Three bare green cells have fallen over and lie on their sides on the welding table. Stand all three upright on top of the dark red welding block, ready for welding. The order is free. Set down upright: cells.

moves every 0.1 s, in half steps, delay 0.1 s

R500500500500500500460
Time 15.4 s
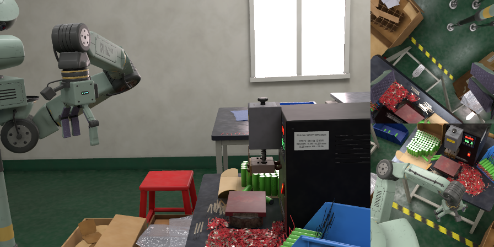C512 R437561507500600500439500579120e452529591

R506502505500500500460
R517506512500498500460
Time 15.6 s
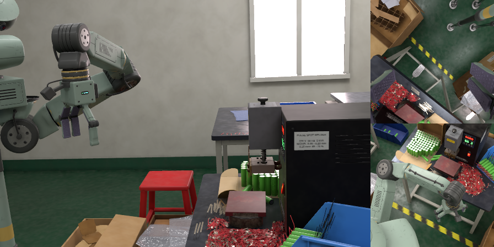C512 R437561507500600500439500579116e452529591

R538514524500494498460
R558522538500492496460
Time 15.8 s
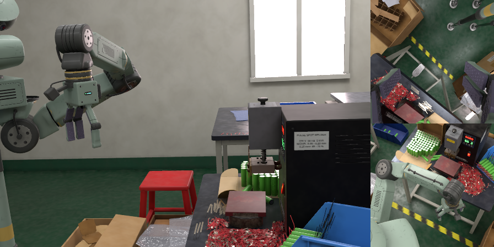C512 R439562508500600500438500579105e452530592

R575528552500490496460
R581528557500490496460
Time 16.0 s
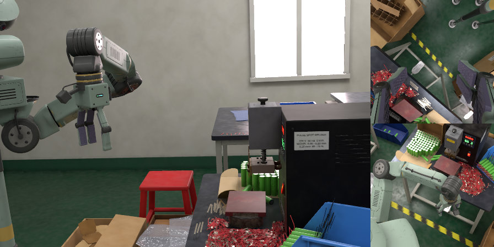C512 R447565513502600500435501576083e452532597

R583528557502490496460
R585530557502488498460e483504552
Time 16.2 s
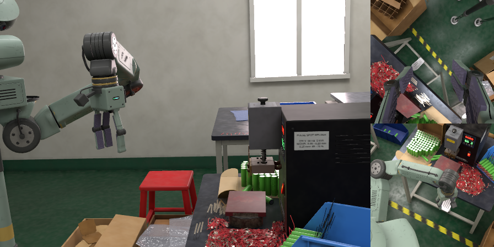C512 R453567517502600500433502574069e452536603

R586532559502488498464e477492552
R584530559504488496500e484500541
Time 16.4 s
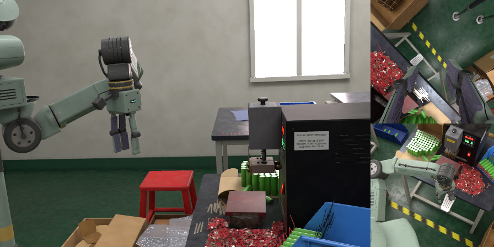C512 R464571525503600501429501571046e451537608

R587532557504488496500e493514531
R585532555502490498500e495520526
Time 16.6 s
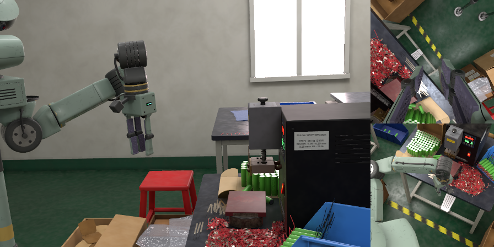C512 R473574531504600503426501568028e449537613

R583532557502490498500e496520524
R584532559504490498500
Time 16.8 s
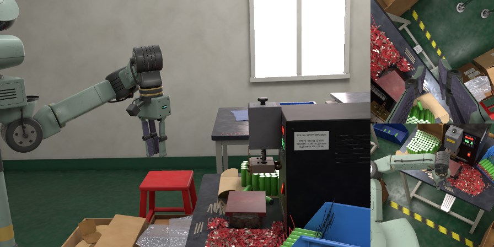C512 R483578537503600504424500565024e448539616

R583530557504490496500
R584532559502490496500
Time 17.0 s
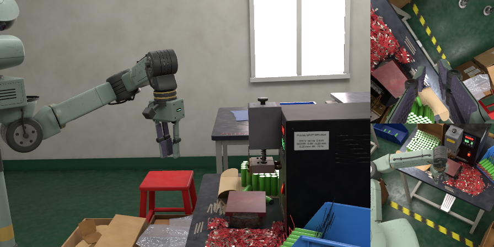C512 R491581543503600505422499562024e448542617

R582532559502490498500e501518508
R583532557502492500500e504516500
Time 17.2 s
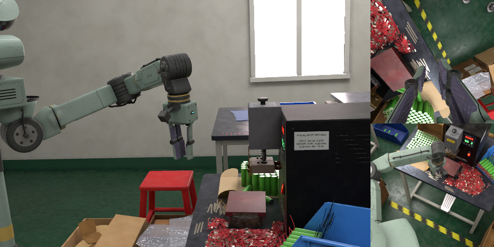C512 R498584548504600506420500560024e449544619

R583532555502492500500e509514491
R583532555502490500500
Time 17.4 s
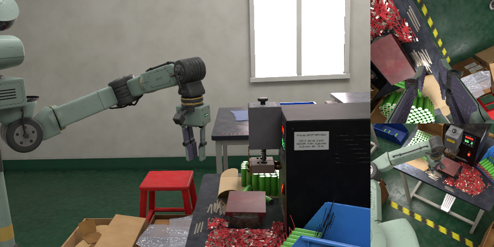C512 R509588556503600507418498557024e449546619

R584534559504490498500
R583534557502492498500
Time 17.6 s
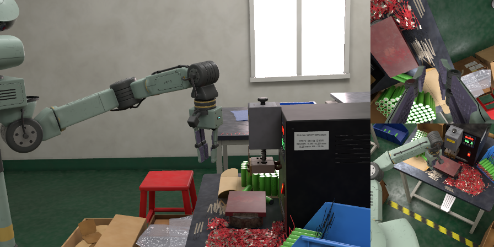C512 R516591560502600507416498554024e450548617

R581534555500492498500e517518474
R581534557500492498500e518512466
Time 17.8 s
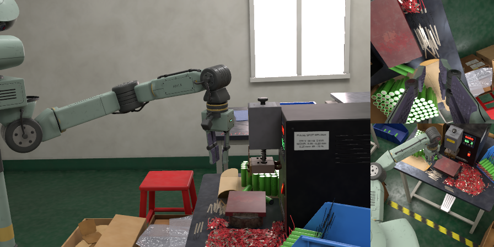C512 R527595568501600508414497551024e452550615

R575534554500494498500
R568532547500494498500
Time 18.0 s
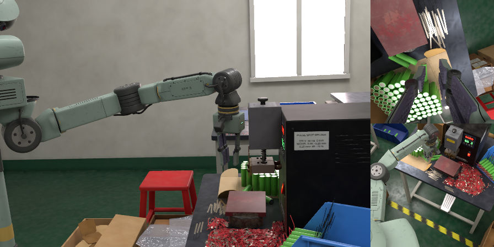C512 R533598573501600508413497549024e454552611

R553524534
R536514522500498498500
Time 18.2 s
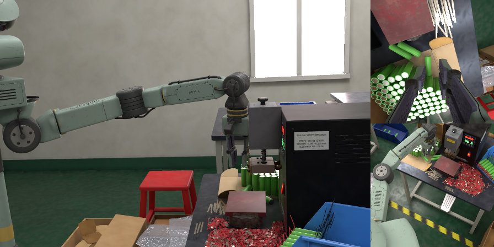C512 R540602579501600508412497547024e456554606

R517506508
R508502503
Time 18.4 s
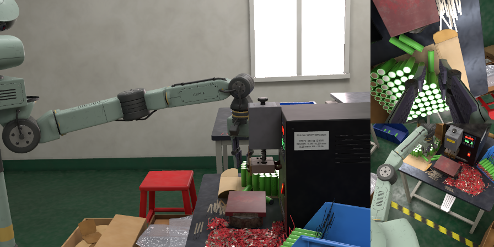C512 R544604582501600508411497546024e458555602

hold
hold
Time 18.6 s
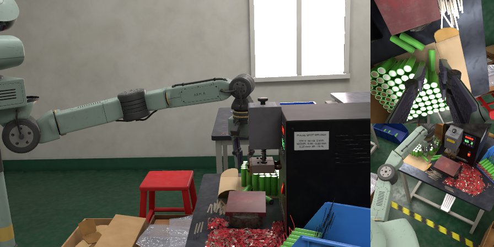C512 R545604582501600508411497546024e458556601

hold
hold
R500512502
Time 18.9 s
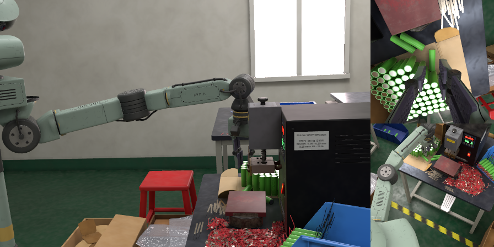C512 R545604582501600508411497546024e458556601

R500528504502500500500
R500554504
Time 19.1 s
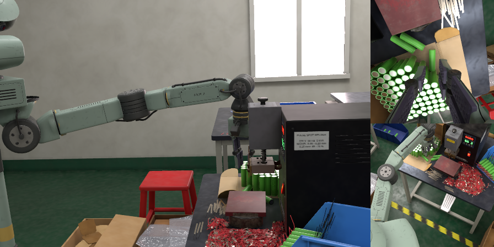C512 R545604582501600508411498546024e458556601

R500570500502500500500
R500570500e499530512
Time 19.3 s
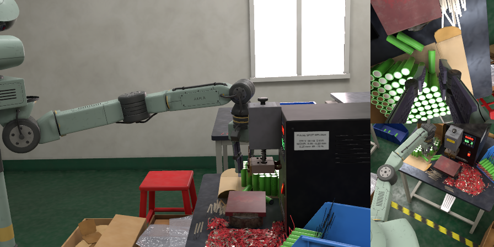C512 R545608582501600509411497546024e458559602

R498558500e499520510
R500542500
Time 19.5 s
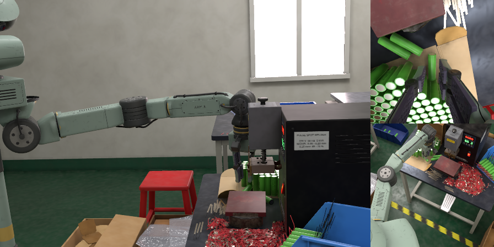C512 R545617582501600509411497546024e458562604

R500534498
R500522498
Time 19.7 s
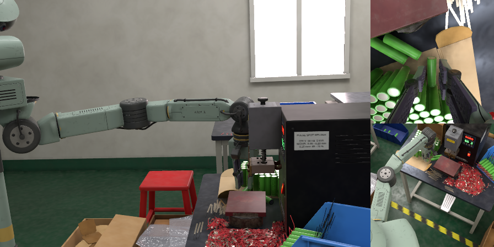C512 R545622582501600509411497546024e458564604

R500516500
hold
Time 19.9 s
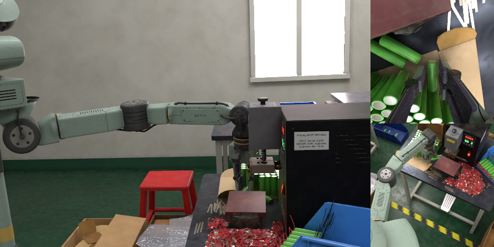C512 R545625582501600509411497546024e458566604

R500502500
R500500500500500500476
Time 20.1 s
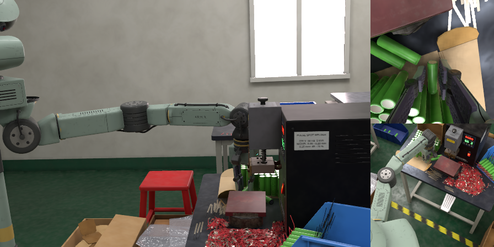C512 R545626582501600509411497546024e458566604

hold
R500500500
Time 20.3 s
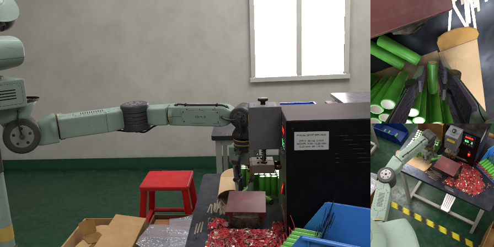C512 R545626582501600509411497546024e458566604

hold
hold
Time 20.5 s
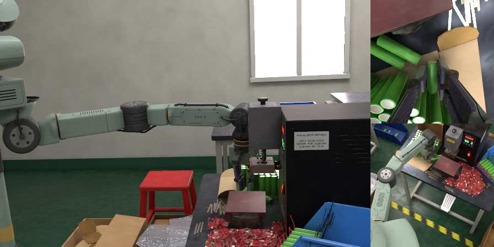C512 R545626582501600509411497546018e458566604

hold
hold
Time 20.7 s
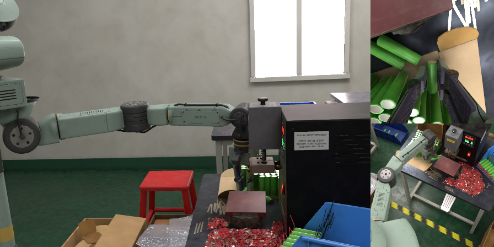C512 R545626582501600509411497546018e458566604

hold
R494492499496498500500
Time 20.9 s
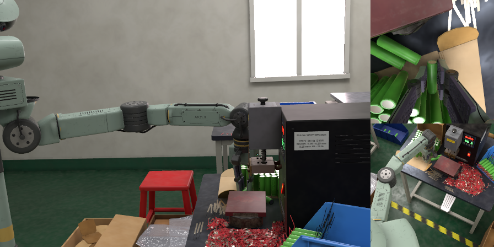C512 R545626582501600509411497546017e458566604

R488482497490496497500
R482468496484492496500
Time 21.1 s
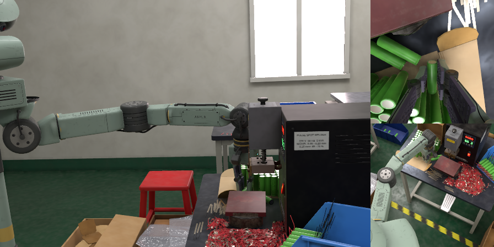C512 R545626582501600509411497546017e458566605

R475460493478490498500
R469452487472486497500
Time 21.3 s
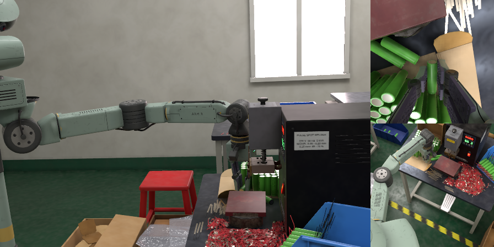C512 R543623582503600503410501543017e456565611

R466448482468484497500
R466450476464484496500
